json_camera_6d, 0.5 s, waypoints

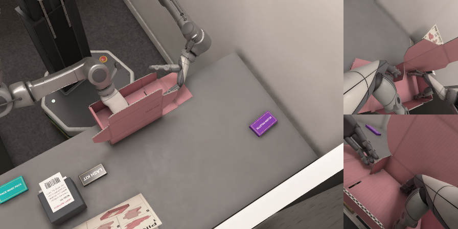R -188 1 1405, -6 38 92, 66 71 -25, 99, tips 9 -8 134, 25 109 135, 6 107 135, -11 110 131. L -58 -122 1394, -96 28 1, -28 -95 -14, 104, tips 9 10 133, 25 -113 135, 7 -113 136, -12 -113 131. Base. Camera 2170, 5 -39 -92
{"right": {"position": [-0.188, 0.001, 1.405], "rotation": [0.752, -0.590, 0.296, 0.656, 0.713, -0.248], "gripper": 0.099, "thumb": [0.009, -0.008, 0.134], "index": [0.025, 0.109, 0.135], "middle": [0.006, 0.107, 0.135], "ring": [-0.011, 0.110, 0.131]}, "left": {"position": [-0.058, -0.122, 1.394], "rotation": [0.035, 0.139, -0.990, -0.277, -0.950, -0.143], "gripper": 0.104, "thumb": [0.009, 0.010, 0.133], "index": [0.025, -0.113, 0.135], "middle": [0.007, -0.113, 0.136], "ring": [-0.012, -0.113, 0.131]}, "base": [0.000, 0.000, 0.000]}

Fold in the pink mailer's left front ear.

{"right": {"position": [-0.191, 0.003, 1.412], "rotation": [0.753, -0.589, 0.294, 0.653, 0.726, -0.217], "gripper": 0.101, "thumb": [0.010, -0.008, 0.134], "index": [0.025, 0.109, 0.135], "middle": [0.006, 0.112, 0.137], "ring": [-0.011, 0.110, 0.131]}, "left": {"position": [-0.029, -0.187, 1.430], "rotation": [0.052, 0.106, -0.993, -0.282, -0.952, -0.116], "gripper": 0.104, "thumb": [0.009, 0.010, 0.133], "index": [0.025, -0.112, 0.135], "middle": [0.006, -0.113, 0.135], "ring": [-0.012, -0.113, 0.131]}, "base": [0.000, 0.000, -0.001]}
